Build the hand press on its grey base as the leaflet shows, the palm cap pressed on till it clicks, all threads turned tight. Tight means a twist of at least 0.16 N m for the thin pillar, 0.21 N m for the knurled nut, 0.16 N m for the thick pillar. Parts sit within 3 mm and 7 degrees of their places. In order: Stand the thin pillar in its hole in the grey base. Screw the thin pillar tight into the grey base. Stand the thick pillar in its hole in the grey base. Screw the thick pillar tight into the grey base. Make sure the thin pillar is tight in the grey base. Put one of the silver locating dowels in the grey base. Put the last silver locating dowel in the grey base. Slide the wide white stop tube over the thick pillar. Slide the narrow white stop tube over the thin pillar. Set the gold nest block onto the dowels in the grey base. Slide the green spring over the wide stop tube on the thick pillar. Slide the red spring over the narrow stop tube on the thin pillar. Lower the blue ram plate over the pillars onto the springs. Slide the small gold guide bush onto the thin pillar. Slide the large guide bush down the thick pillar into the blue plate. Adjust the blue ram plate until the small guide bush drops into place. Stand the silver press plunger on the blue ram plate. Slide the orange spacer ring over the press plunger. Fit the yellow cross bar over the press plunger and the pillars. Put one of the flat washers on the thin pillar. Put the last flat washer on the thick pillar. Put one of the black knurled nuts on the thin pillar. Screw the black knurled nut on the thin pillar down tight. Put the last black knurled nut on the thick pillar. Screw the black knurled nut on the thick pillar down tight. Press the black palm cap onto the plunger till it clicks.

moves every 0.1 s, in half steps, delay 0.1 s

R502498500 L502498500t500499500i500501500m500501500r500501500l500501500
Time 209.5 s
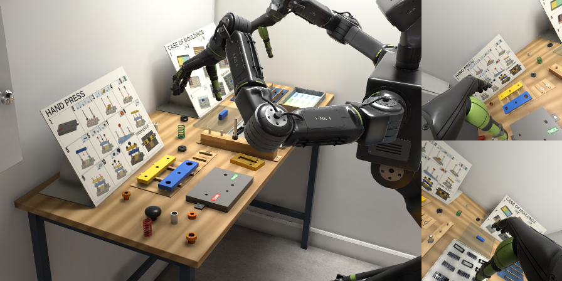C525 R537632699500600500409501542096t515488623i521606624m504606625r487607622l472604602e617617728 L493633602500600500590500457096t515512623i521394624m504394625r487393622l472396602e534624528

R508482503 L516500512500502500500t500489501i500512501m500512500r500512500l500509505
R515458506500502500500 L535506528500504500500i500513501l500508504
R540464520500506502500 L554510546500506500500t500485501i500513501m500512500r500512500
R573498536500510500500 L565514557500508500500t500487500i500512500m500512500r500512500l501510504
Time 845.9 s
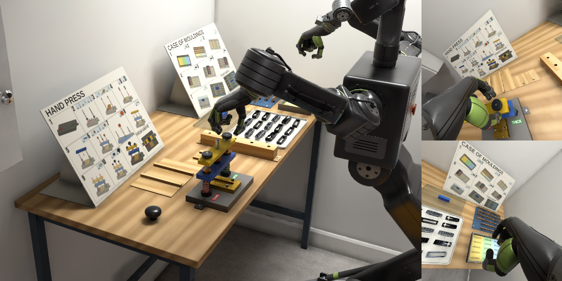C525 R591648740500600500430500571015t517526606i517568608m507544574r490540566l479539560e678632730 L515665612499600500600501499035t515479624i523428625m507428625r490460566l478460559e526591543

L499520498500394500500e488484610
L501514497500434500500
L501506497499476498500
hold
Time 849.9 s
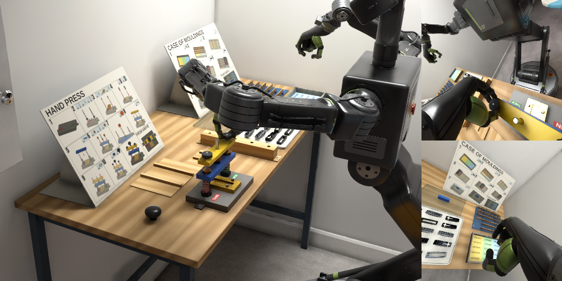C525 R591648740500600500430500571015t517526606i517568608m507544574r490540566l479539560e678632730 L514668612500600500405500470021t515471624i524435625m506435625r490457556l478458550e516616541

L501498497498608501500e485482589
L501498497496608502500
L501500497499608503500e501470571
L501498497501600502500e510450557
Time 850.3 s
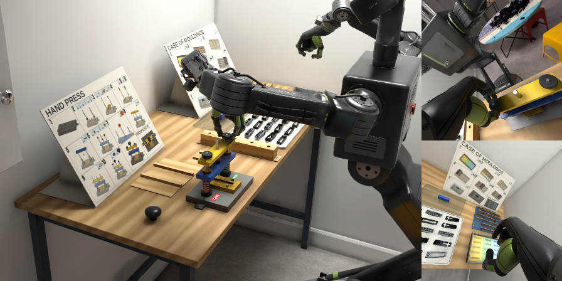C525 R591648740500600500430500571015t517526606i517568608m507544574r490540566l479539560e678632730 L514669612501600500412500548021t515472624i524435625m506436625r490457556l478458550e514612558

L502498495498562501500
L500498496498524501500
L500498496500504500500
hold
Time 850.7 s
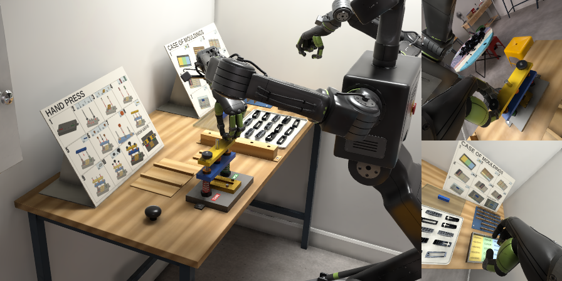C525 R591648740500600500430500571015t517526606i517568608m507544574r490540566l479539560e678632730 L514668612500600500437500578021t515472624i524435625m506436625r490457556l478458550e515608562

L500498496500496500500t501482495i499509498m500508497
L502494495500488500500t500494499i500503499m500503499e503492496
L501488493500472500500t500501500i500499500m500499500
L501484493503438501500t500503500i500496500m500497500
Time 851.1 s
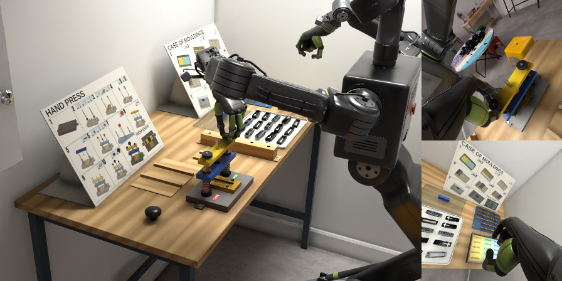C525 R591648740500600500430500571015t517526606i517568608m507544574r490540566l479539560e678632730 L514668612500600500432500574023t515473625i524435625m506436625r490457556l478458550e515607561

L500482496503406501500t501504500i500494500m500495500e504496449
L500488496502390499500t501504499i500494500m500493500r500502504l500502504e508496434
L501494497501386497500l501503504e513500421
L501498497501386497500t500501500r500502507l500501504
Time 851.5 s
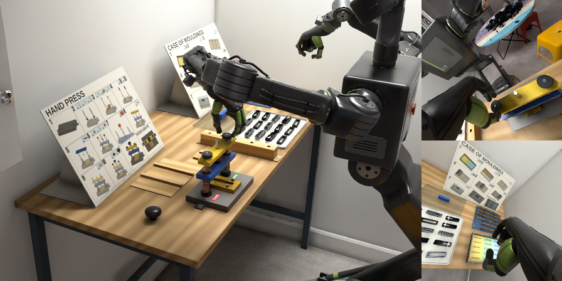C525 R591648740500600500430500571015t517526606i517568608m507544574r490540566l479539560e678632730 L514666611500600500401500515033t515478624i524429625m506430625r490458558l478459552e517607548

L501498497502386499500r500500504l500500502
L501496497502386499500r500500502l500500502
L501496497502386499500r500500502
L501498497502388499500r500500502l500500502
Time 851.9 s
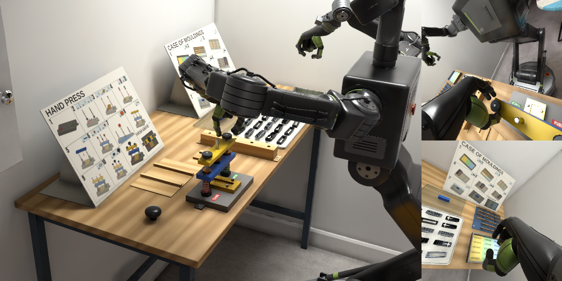C525 R591648740500600500430500571015t517526606i517568608m507544574r490540566l479539560e678633730 L514666611500600499422499438035t515479625i524428625m506428625r490459562l478460556e523609528

L502498499502390499500
L502496499502400499500r500500502l500500502
L502496499502412499500
L500498500502422499500e523504469
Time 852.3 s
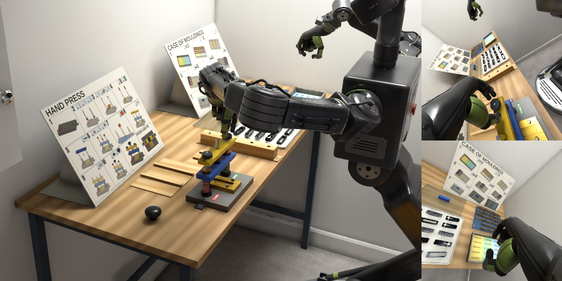C525 R591648740500600500430500571015t517526606i517568608m507544574r490540566l479539560e678633730 L515666611500600499487499401035t515479625i524428625m506428625r490459565l478460558e532608515

L501498502502430499500r500501501l501500501e510516480
L500498500503436501500
L500498500501440502500
L500498500500440500500l500501501
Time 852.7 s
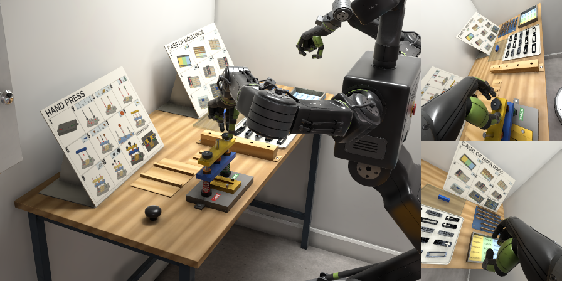C525 R591648740500600500430500571015t517526606i517568608m507544574r490540566l479539560e678633730 L515665611500600500536500407035t515479625i524428625m506428625r490460566l479460559e533608513

L500498500500438500500
L499500498500432500500
L500500500502424499500
L500498500502412499500e477446577
